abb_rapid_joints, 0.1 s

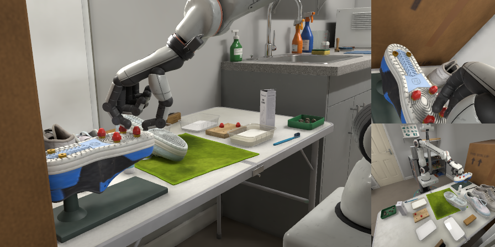R joints -26 -12 124 9 30 -32, 499 269 864, 10 6 -99, 79 60 11, 9, tips 25 45 155, 25 89 157, 9 62 105, -14 57 94, -31 56 84. Torso joints 282. Base. Camera -112 767 1072, 66 -71 -24, -74 -67 -3
MoveAbsJ [-25.8,-12.5,124.5,9.4,30.0,-31.7], vmax, fine, tool0;
g_MoveTo 9.0;
Set_thumb [24.7,45.1,154.6];
Set_index [24.7,88.7,156.7];
Set_middle [9.1,62.0,105.4];
Set_ring [-13.8,56.7,94.1];
Set_little [-30.5,55.7,84.3];
Set_torso [282.1];
Set_base [0.0,0.0,0.0];

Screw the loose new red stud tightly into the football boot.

MoveAbsJ [-22.0,-10.5,122.7,23.6,35.8,-55.6], vmax, fine, tool0;
Set_thumb [24.8,44.4,154.6];
Set_index [24.7,88.3,156.5];
Set_middle [9.0,62.2,105.7];
Set_ring [-13.9,56.6,94.1];
Set_little [-30.3,55.7,84.4];
Set_base [0.1,0.0,0.0];
